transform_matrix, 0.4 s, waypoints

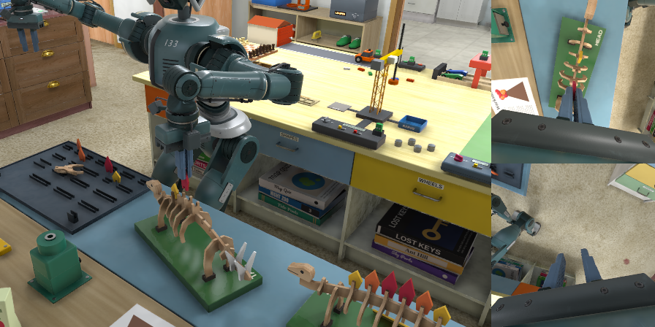R 368 -480 280, 0 1 -100, 71 -70 -1, 29. L 403 520 223, 0 -1 -100, -100 8 -1, 4. Base. Camera 906 1267 745, -59 -64 -49, -75 67 3
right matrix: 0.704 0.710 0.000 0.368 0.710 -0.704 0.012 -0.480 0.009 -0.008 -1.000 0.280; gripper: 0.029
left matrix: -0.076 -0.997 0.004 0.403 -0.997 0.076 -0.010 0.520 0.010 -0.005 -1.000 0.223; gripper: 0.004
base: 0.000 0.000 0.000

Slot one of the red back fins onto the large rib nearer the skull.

right matrix: 0.704 0.710 0.001 0.368 0.710 -0.704 0.012 -0.480 0.009 -0.008 -1.000 0.280
left matrix: -0.076 -0.997 0.004 0.403 -0.997 0.076 -0.006 0.525 0.006 -0.005 -1.000 0.211; gripper: 0.000
